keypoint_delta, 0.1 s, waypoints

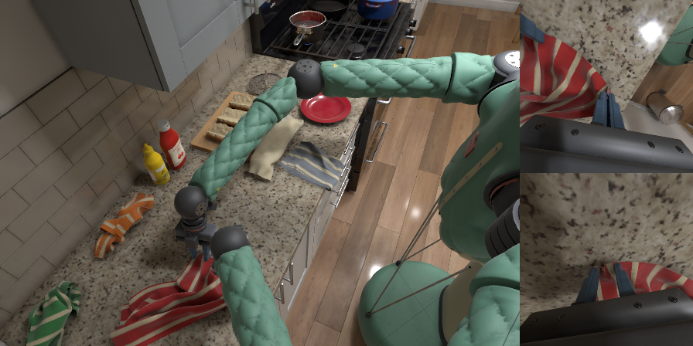R -255 914 458, -6 97 -25, 97 0 -24, 29. L -118 859 346, 0 100 1, 96 0 -28, 2. Base. Camera 1366, -6 76 64, 100 8 0

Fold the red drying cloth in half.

R503502500507500498493500501 L500500500495501501503501499 B500500500
